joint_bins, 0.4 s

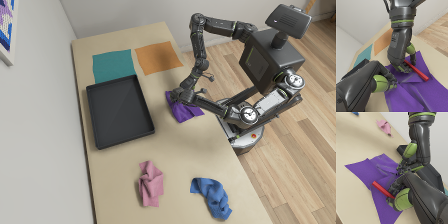R joints 99 31 -105 110 57 -59 70, 495 -35 796, 1 2 -100, 93 37 1, 10, tips 15 33 124, 21 59 125, 4 58 125, -13 55 122, -27 55 109. L joints 85 18 -78 62 109 -69 -48, 566 6 835, 0 -4 -100, -5 100 -4, 0, tips 14 -41 126, 21 -54 127, 3 -50 127, -13 -47 122, -27 -49 109. Torso joints 259. Base. Camera 861 637 1835, -17 -49 -85, -95 32 0

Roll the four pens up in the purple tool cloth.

128 129 128 130 127 127 129 0 128 128 128 128 128 128 128 128 128 128 128 128 128 128 128 130 124 129 120 129 125 125 0 128 128 128 128 128 128 128 128 128 128 128 128 128 128 128 128 128 128 128
